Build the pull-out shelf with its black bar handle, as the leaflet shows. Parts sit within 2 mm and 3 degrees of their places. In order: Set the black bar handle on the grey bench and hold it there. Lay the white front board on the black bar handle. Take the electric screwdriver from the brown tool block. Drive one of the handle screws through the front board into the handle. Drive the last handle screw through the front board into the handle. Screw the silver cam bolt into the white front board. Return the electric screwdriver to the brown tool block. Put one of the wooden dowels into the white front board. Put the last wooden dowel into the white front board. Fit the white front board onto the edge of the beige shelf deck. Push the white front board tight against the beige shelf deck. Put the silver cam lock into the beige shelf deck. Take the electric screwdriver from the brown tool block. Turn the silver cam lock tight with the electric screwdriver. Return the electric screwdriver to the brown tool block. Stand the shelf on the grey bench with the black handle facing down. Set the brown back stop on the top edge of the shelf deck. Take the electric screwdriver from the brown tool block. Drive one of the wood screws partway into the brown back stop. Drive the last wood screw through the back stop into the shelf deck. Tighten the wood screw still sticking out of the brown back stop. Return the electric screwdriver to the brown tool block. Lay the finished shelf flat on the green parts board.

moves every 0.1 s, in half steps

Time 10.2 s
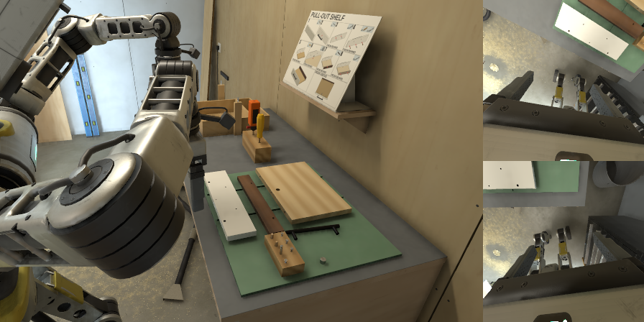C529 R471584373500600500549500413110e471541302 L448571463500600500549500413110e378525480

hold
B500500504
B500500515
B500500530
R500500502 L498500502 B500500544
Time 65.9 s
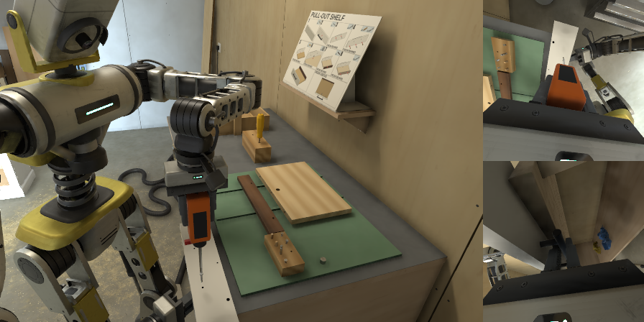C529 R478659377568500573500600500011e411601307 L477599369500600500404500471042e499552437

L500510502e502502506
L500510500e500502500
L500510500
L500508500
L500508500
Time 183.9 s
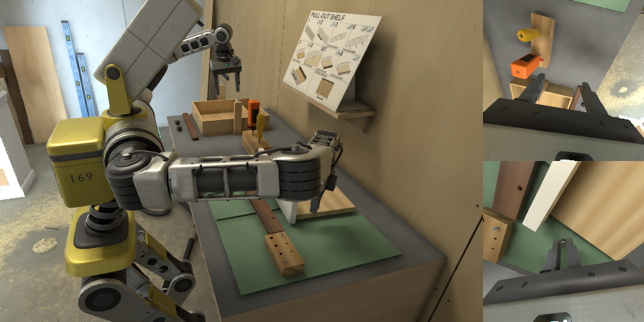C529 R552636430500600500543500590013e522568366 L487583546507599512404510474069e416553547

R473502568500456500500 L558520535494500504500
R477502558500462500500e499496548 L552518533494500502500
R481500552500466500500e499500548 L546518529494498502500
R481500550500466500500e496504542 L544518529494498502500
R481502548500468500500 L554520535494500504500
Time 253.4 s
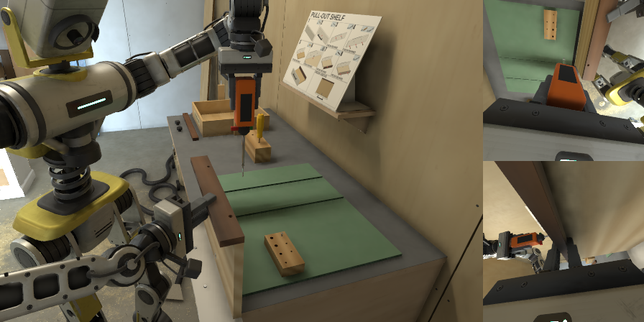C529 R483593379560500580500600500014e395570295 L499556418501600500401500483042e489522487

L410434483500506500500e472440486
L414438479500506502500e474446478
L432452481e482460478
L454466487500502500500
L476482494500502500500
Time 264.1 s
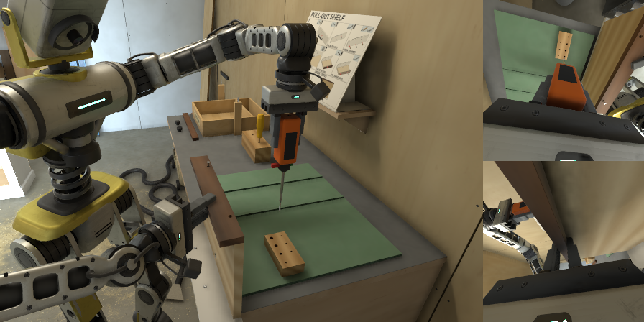C529 R483593379560500580500600500014e395571295 L522569402500600500404500473042e494526469

L478386472e478450462
L478388472500504498500e476452456
L478400468e473456450
L474416464500504500500e471462448
L470450462500504500500e478476456
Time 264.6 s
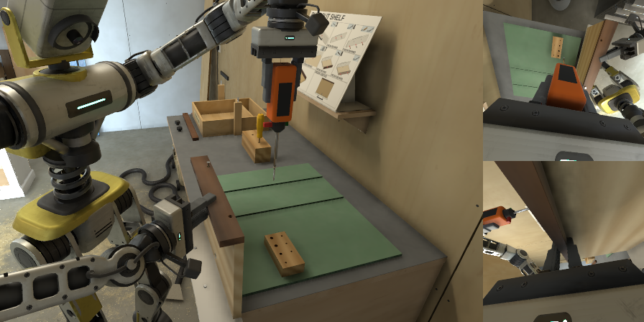C529 R483593379560500580500600500014e395570295 L515542394500600500403500476042e487514456

L466480458500504500500e486488464
L463496452500506500500e488494464
L459498446500506500500e484496460
L459498446500506500500e484498458
L459498448498506500500e484496458
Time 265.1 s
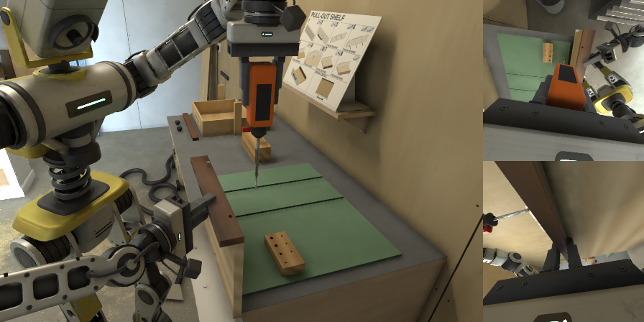C529 R483593379560500580500600500014e395571295 L504541380500600500402500482042e483512445

L453500441498508500500e477498450
L447498435500508500500e469500440
L455498443500506500500e471500448
L470498460500504500500e478500464
L486498482e488500482
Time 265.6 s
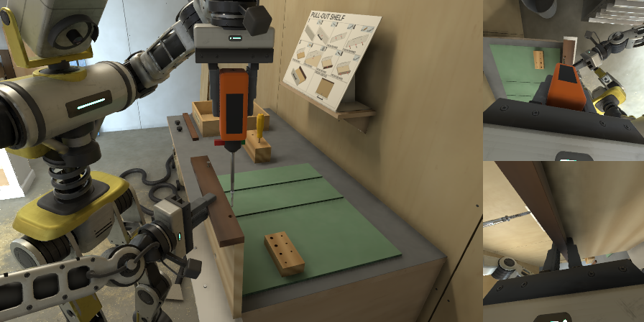C529 R483593379560500580500600500014e395570295 L493541366500600500401500487042e476511432

hold
L500498500
hold
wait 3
L500502500
L500506500
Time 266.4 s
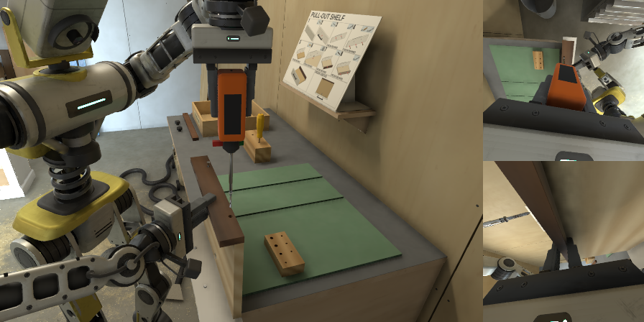C529 R483593379560500580500600500014e395570295 L493541366500600500401500487042e476512431

L500508500
L500508500
L500510502
L500510502
L500508500
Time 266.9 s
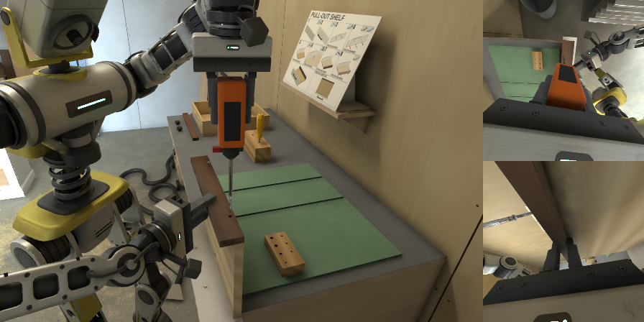C529 R483593379560500580500600500014e395570295 L493544366500600500401500487042e477513432

L500508500
L500508500
L500508500
L500508500
L500508500
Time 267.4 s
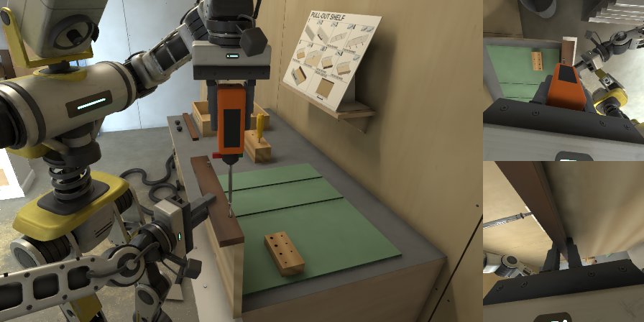C529 R483593379560500580500600500014e395570295 L493547366500600500401500487042e479514433

L500508500
L500508500
L500508500
L500508500
L500506500
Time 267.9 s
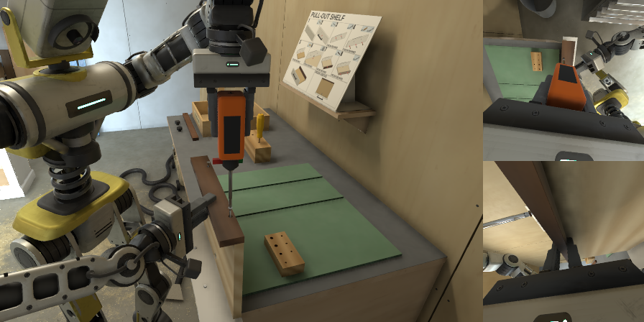C529 R483593379560500580500600500014e395570295 L493550366500600500401500487042e480515434

L500504500
hold
hold
L500504500
L500508500
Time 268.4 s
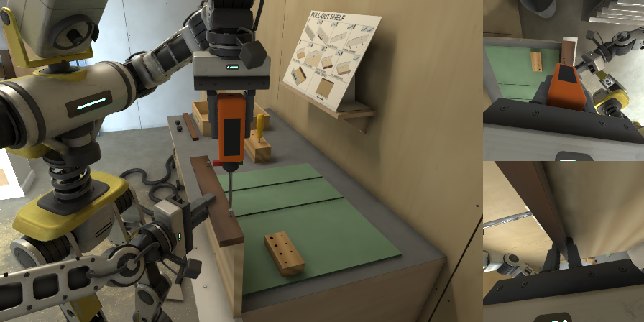C529 R483593379560500580500600500014e395570295 L493551366500600500401500487042e480515434

L500512500
L500514500
L500516500
L502518500
L502518498
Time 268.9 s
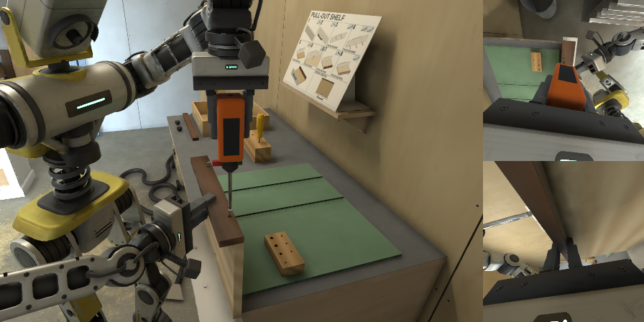C529 R483593379560500580500600500014e395571295 L492551366500600499401500487042e481515435

L502520498
hold
L502520498
hold
L502520498
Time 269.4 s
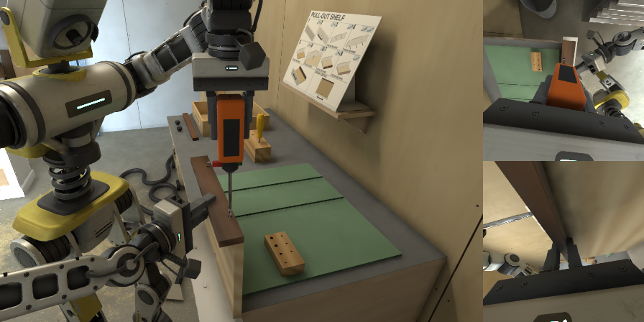C529 R483593379560500580500600500014e395571295 L492551366500600500401500486042e481515435

L502520498
L502520498
hold
hold
hold
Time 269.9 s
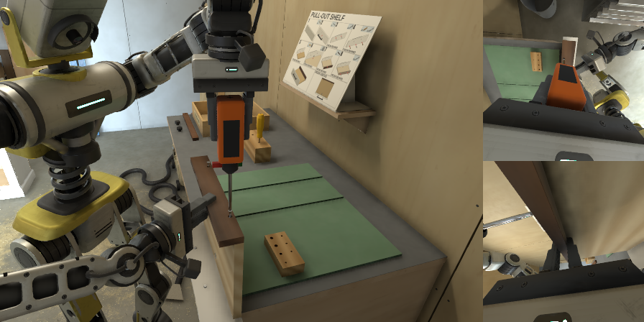C529 R483593379560500580500600500014e395571295 L492552366500600500401500486042e481516435

hold
L502522498
L502524498
L502526496
hold
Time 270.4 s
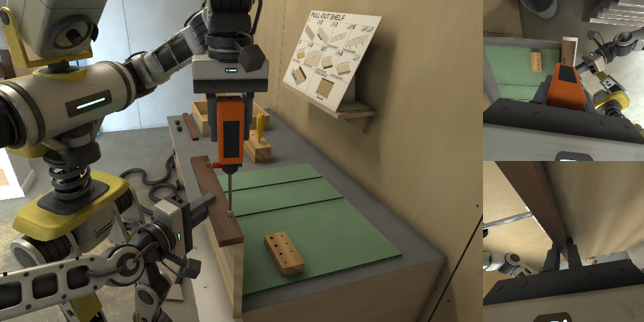C529 R483593379560500580500600500014e395571295 L492552366501600499401500486042e481516435

L502526496
hold
L504526498e504504504
L504526496
L502528496
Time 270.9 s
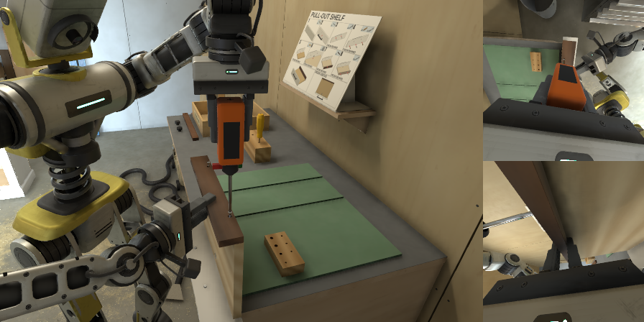C529 R483593379560500580500600500014e395571295 L492552366500600499401500486042e481515435

hold
hold
L504528496
hold
L502528496
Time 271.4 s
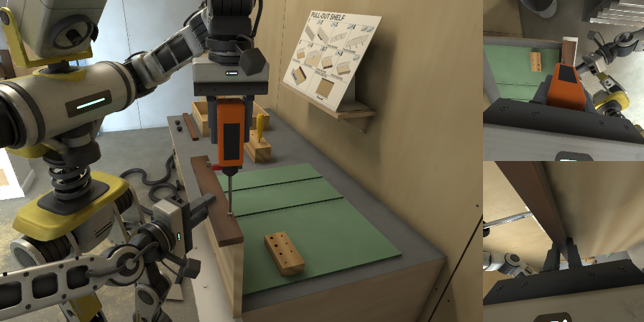C529 R483593379560500580500600500014e395571295 L492553366500600500401500486042e481515435

L502528496
L502530498
hold
L502530496
hold
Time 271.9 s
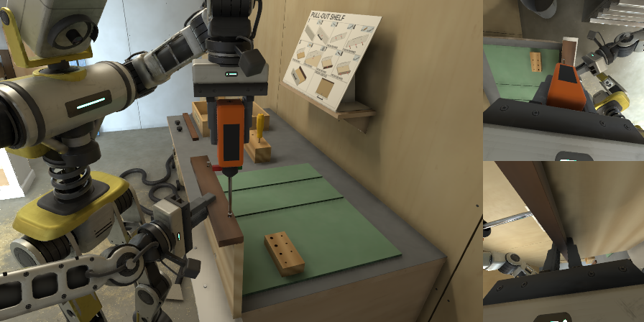C529 R483593379560500580500600500014e395571295 L492553366500600499401500486042e481516436

L502530496
hold
L504530496
L504532496
hold
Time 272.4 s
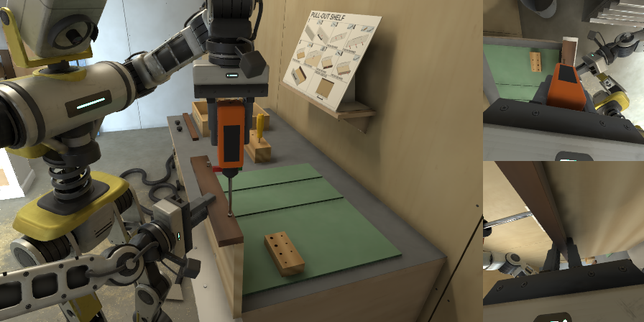C529 R483593379560500580500600500014e395571295 L492554366500600499401500485042e481516436

L502532496
L502532496
L502532496
hold
L502534496
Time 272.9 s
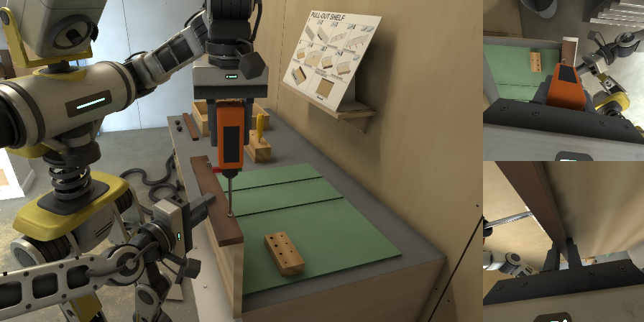C529 R483593379560500580500600500014e395571295 L492554366500600499401500485042e481516436

hold
hold
hold
hold
hold
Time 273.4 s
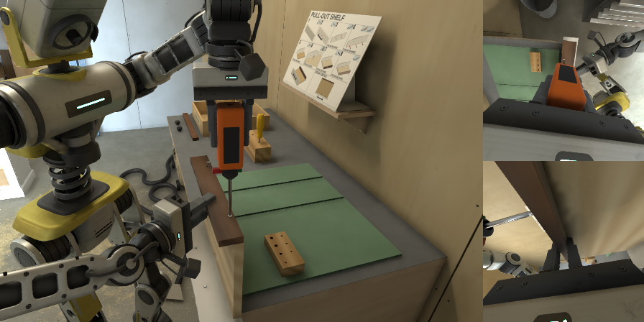C529 R483593379560500580500600500014e395570295 L492555366501600499401500485042e482516436

hold
hold
L502532496
L502536496
hold
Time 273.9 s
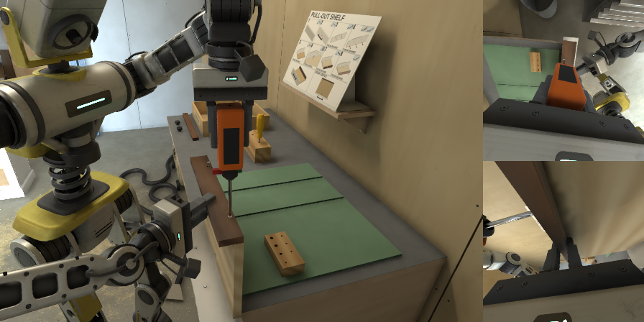C529 R483593379560500580500600500014e395570295 L492555366501600499401500485042e482516436

hold
hold
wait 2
L502512496
L502490500
L496478518
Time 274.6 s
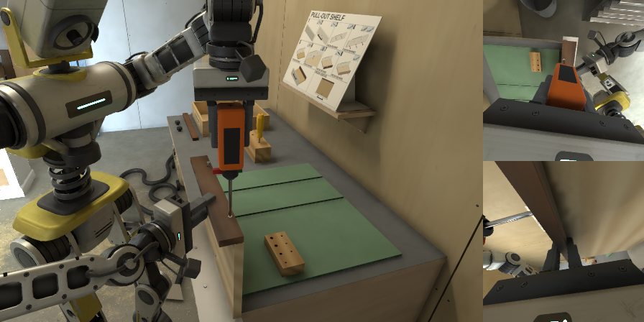C529 R483593379560500580500600500014e395571295 L492555366500600500401500486042e481516435

L486468542
L479476566e515476570
L475486578e517478586
L477492574
L481492562
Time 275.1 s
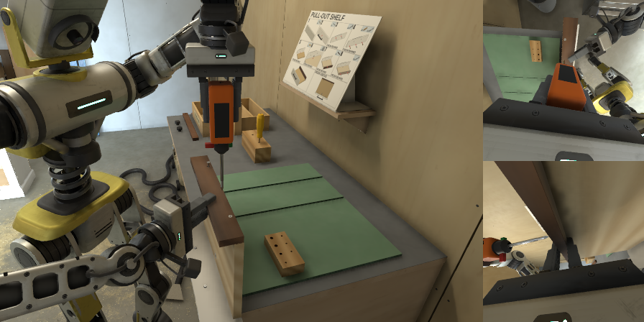C529 R483593379560500580500600500014e395570295 L487549383500600500401500487042e485512453

L483494556
L481494558
L481494560
L481494560
L479492568e495498566
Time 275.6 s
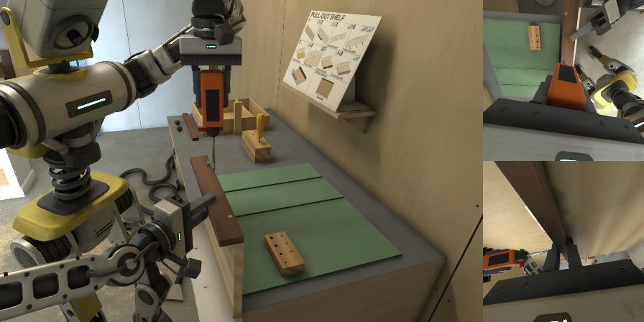C529 R483593379560500580500600500014e395570295 L482548399500600500401500487042e487512469

L477492574e491498572
L481494564
L487496544
L494498522
L498498506
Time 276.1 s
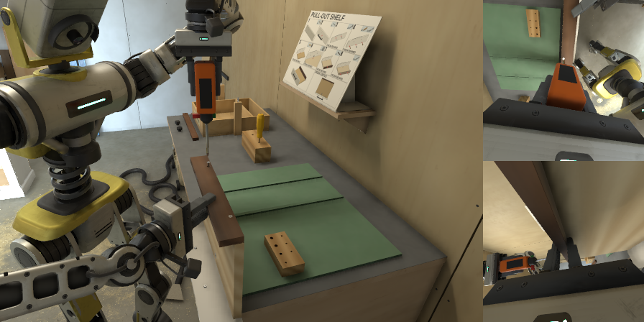C529 R483593379560500580500600500014e395570295 L478547414500600500401500487042e485512483

hold
hold
hold
hold
hold
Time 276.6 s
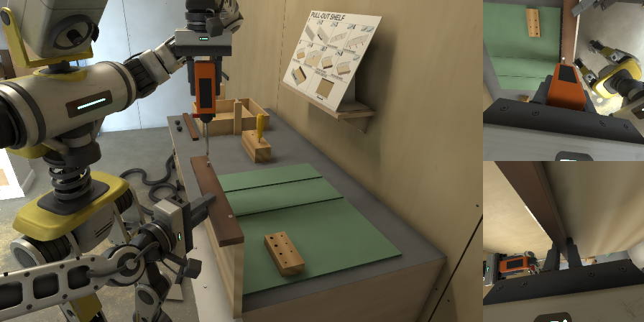C529 R483593379560500580500600500014e395570295 L477547414500600500401500487042e485512483

L502510500
L502522500
L502520500
L502510498
L500506498
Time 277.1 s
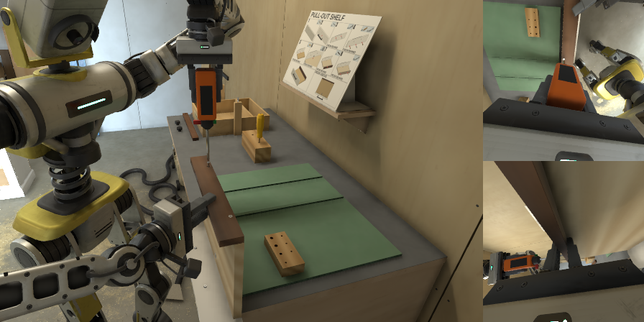C529 R483593379560500580500600500014e395570295 L478551414500600500401500487042e486514483

L500506500
L500506500
L500508500
L500510500
L502512500
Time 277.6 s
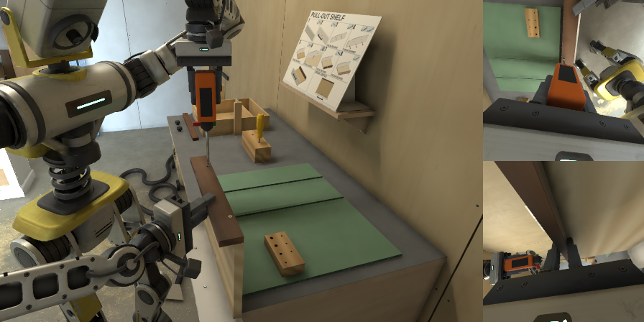C529 R483593379560500580500600500014e395570295 L478552414501600500401501488042e486514483

L502514500
L502516500
L502518500
hold
L502520498
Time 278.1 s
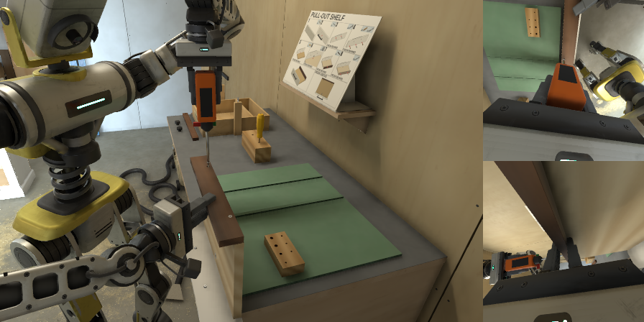C529 R483593379560500580500600500014e395570295 L478552414501600499401500486042e486515484

hold
L502520500
L502522500
hold
L502522498
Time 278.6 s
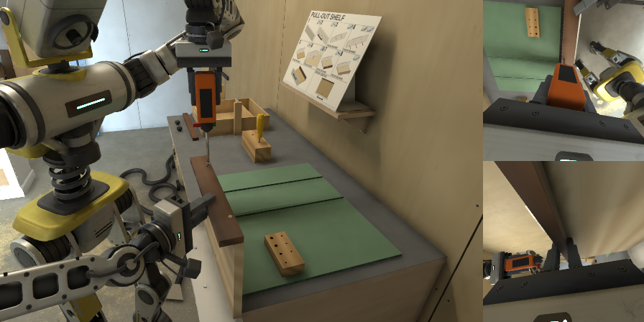C529 R483593379560500580500600500014e395570295 L477552414501600499401501486042e486515484

hold
L502522500
L502522500
hold
L502524498
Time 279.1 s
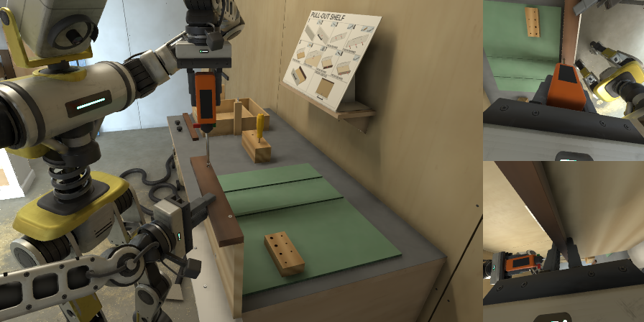C529 R483593379560500580500600500014e395570295 L477553414501600499401501486042e486515484

hold
hold
L502524500
L502524500
hold
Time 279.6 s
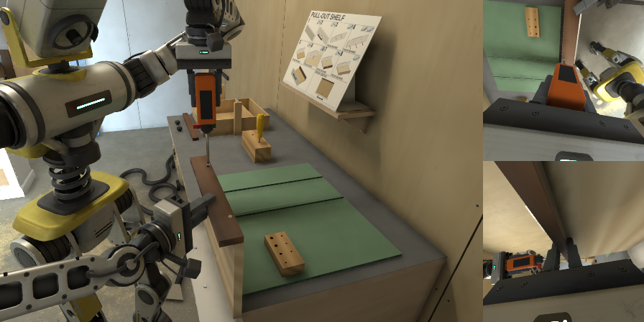C529 R483593379560500580500600500014e395570295 L477553414501600499401501486042e487515484

L502524498
L502526498
hold
L502526500
hold
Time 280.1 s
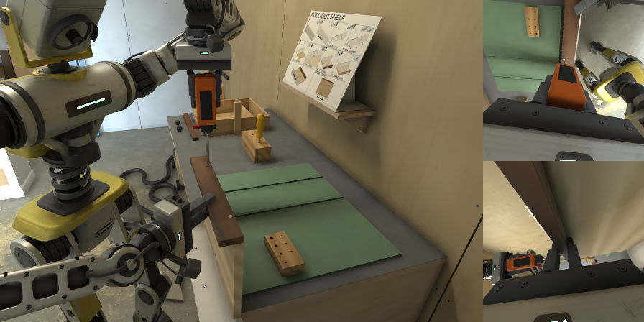C529 R483593379560500580500600500014e395570295 L477554414501600499401501486042e487515484

L502526500
L502526498
L502528498
hold
L502528500
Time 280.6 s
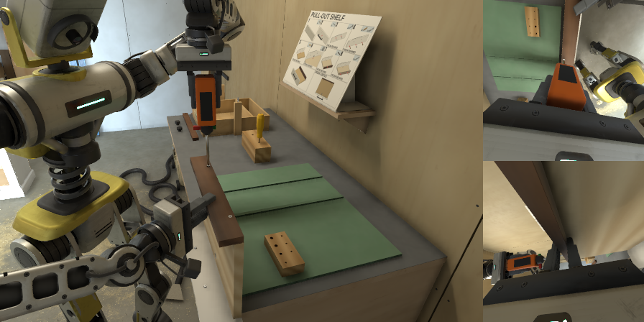C529 R483593379560500580500600500014e395570295 L477554414501600500401501485042e487515484

hold
L504528500
hold
L502530498
hold
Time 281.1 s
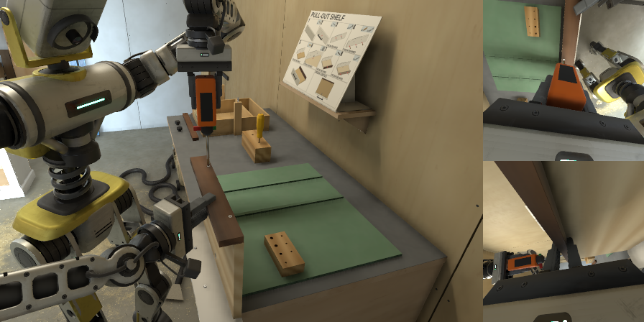C529 R483593379560500580500600500014e395570295 L477555414501600500401500485042e487516484

L502530500
hold
hold
hold
hold
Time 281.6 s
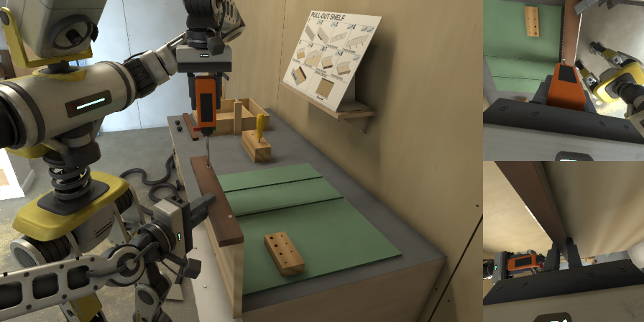C529 R483593379560500580500600500014e395570295 L478555414500600499401500484042e487516484

hold
R502502500498500500520 L502502498e498496498
L506482502e494490500
L520474526500502500500e492498522
L537478552500496498500e493510548
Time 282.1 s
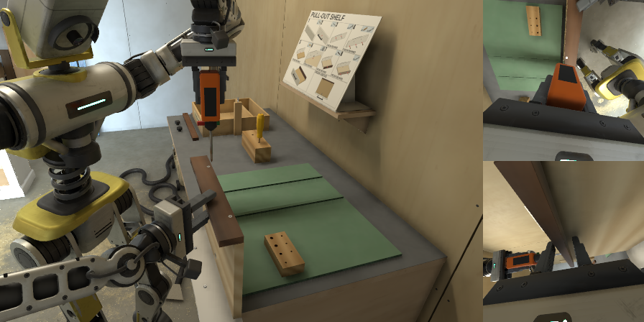C529 R483593379560500580500600500034e395570295 L481552418500600500401500487042e486515486

L551498575500494500500e491528568
L559518589500494500500e487542582
L549540595500496500500
R496500496 L535558594500496500500
R484500478 L529568592
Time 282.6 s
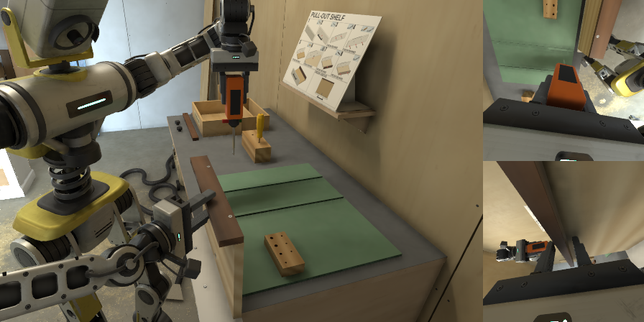C529 R483593378560500580500600499034e395570295 L493562442500600499402500482042e482528507

R472496462 L527570592502498500500
R466478460 L523568594502496500500
R466452470502502500500 L519562596
R472428488500504500500 L513550604500498498500
R478418502500504500500 L507538612500498498500
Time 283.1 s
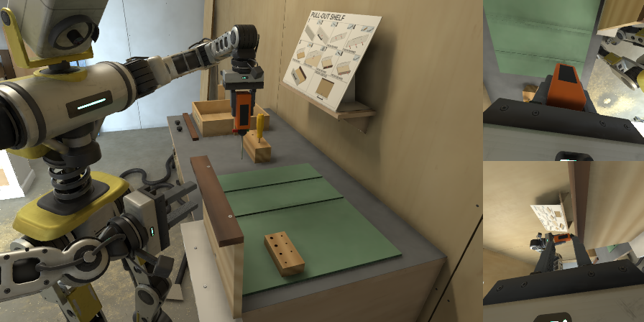C529 R474581371561501579500600499034e383561291 L499579470500600500402500480042e467545527

R474440512500506500500 L501526616500498500500
R468474516500508500500 L497516616
R474516512500506498500 L493512616502498500500e424546529
R484552506502504498500 L493512616e426538525
R490586504 L495512616500498500500e424516521
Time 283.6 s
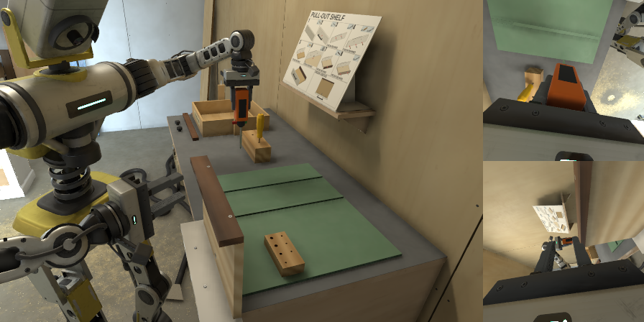C529 R468583374566500575500600500034e376563292 L498584502500600500402500478042e445558538

R492606502500502500500 L493510620e426492517
R494616502 L493510618500498500500e432478513
R494620502 L495510618
R496620502500502500500 L497512618
R496620504 L503512618502498498500
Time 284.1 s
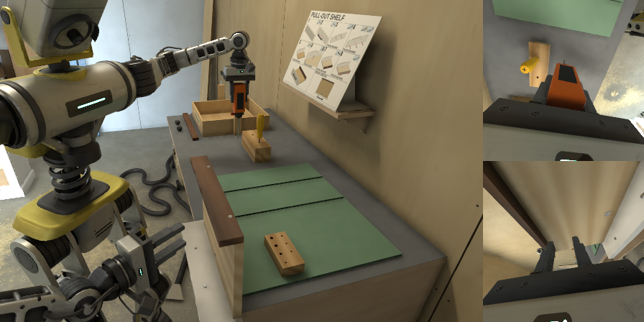C529 R467612375567500575501600500034e379579296 L496587532500600499403499477042e428555541

R494620504e512534512 L521512614502496498500e496440500
R494618502e524556528 L543512606500496500500
R496612500500502500500e520562534 L563514593500496500500
R496602502 L571514573500494498500
R496576502 L561510551
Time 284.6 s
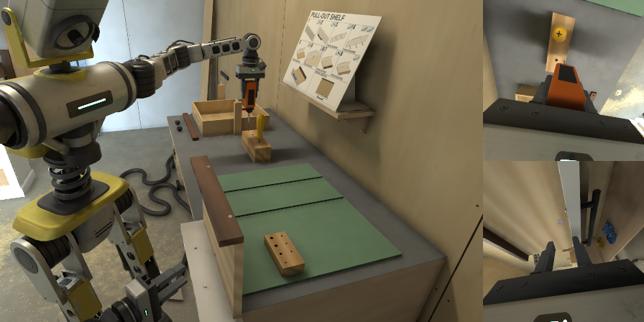C529 R465645376567499574501600500034e385594304 L509592561500600499404499472042e439549540

R496552500 L544506531502498498500
R498526500 L524502514
R500508500
L504498498
hold
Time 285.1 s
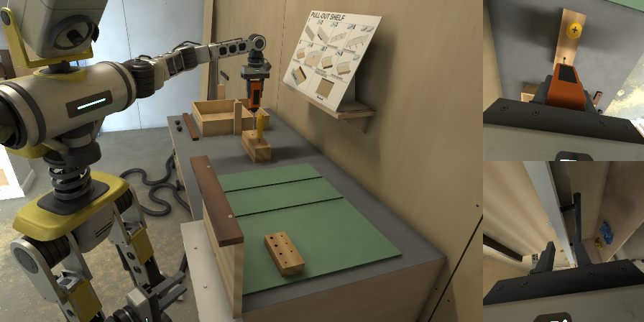C529 R465650376568500574500600500034e387598307 L513593564500600500404500472042e446549538

hold
hold
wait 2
L498512498
L498524498
L498526498
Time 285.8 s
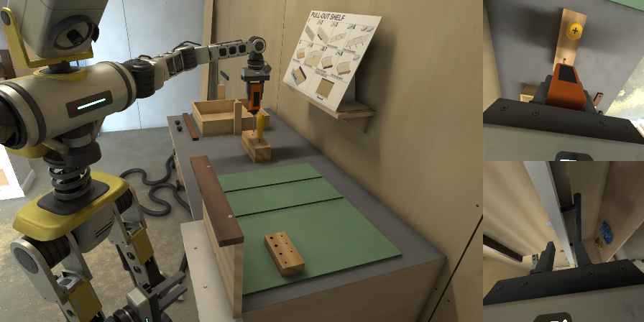C529 R465650376568500574500600500034e387598307 L513595563500600500404500472042e445549538

L498526500
L498532500
L498538500
L500550500
L500552500
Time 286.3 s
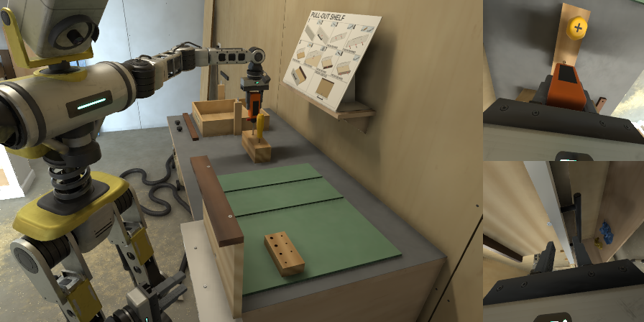C529 R465650376568500574500600500034e387598307 L512606564500600500404500472042e445549538

L502540500
L500526500
L500512500500498500500
hold
L500496500500500500500
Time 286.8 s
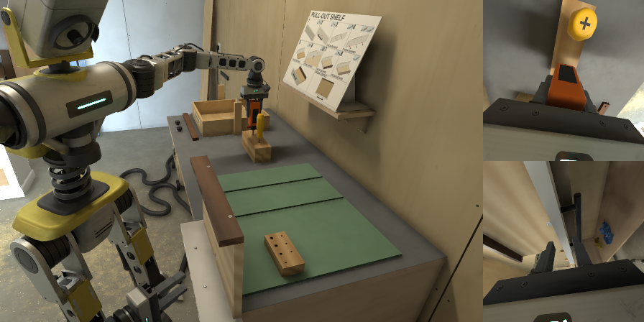C529 R465650376568500574500600500034e387598307 L512613564500600500404500471042e445550538

hold
L500498500500500500524
hold
hold
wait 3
R518500518
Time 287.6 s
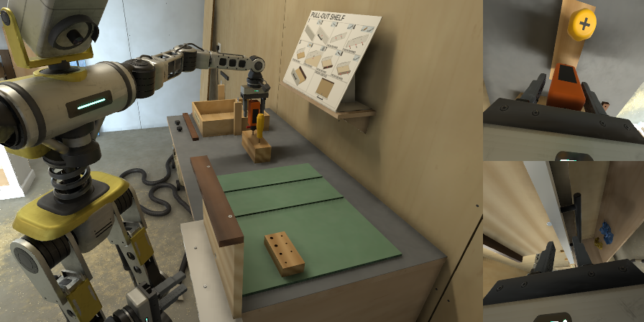C529 R465650376568500574500600500034e387598307 L513613564500600500404500471066e446550538

R534498536500502500500
R540498542 L500502500
R534500538500500502500
R530500532
R524500526
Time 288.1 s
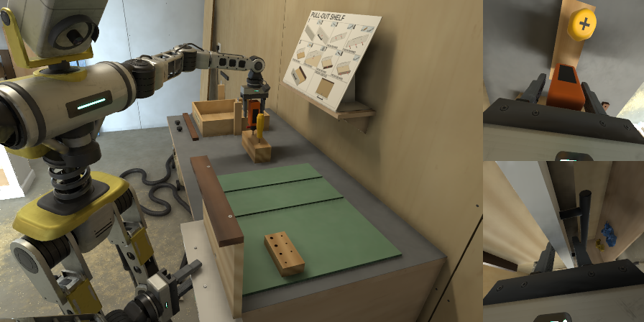C529 R474650385568500573500600500034e393603313 L512613563500600500404500471066e446550538

R514500514
hold
hold
R498500500500500500466
hold
